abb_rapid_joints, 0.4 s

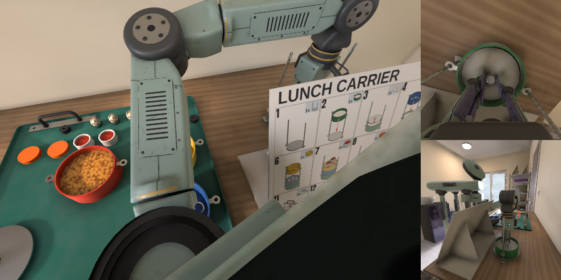R joints 18 110 84 95 69 94 65, 414 -474 56, 0 1 -100, 0 -100 -1, 23. Torso joints 618. Base. Head -33 55. Camera 217 -39 437, 48 -31 -82, -54 -84 0
MoveAbsJ [18.0,110.3,83.8,95.2,69.2,94.3,64.8], vmax, fine, tool0;
g_MoveTo 22.6;
Set_torso [617.8];
Set_base [0.0,0.0,0.0];
Set_head [-33.0,54.9];

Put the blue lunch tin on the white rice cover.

MoveAbsJ [18.1,110.7,83.4,94.8,68.7,94.8,64.9], vmax, fine, tool0;
g_MoveTo 30.1;
Set_base [-0.1,0.1,0.0];
